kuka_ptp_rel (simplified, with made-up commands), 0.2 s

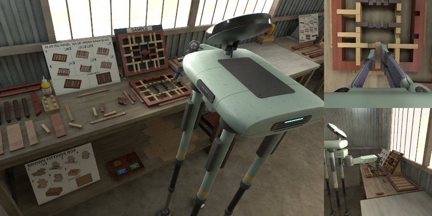R joints 78 106 -84 114 -50 79 -67, 623 -42 61, -8 41 -91, 98 20 0, 13. Torso joints 579. Base. Camera -547 612 861, 70 -34 -63, -35 -93 11

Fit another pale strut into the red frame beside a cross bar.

PTP_REL {A1 -0.05, A2 -0.18, A3 -0.29, A4 0.07, A5 -0.26, A6 -0.20, A7 -0.04}
GRIP(0.0)
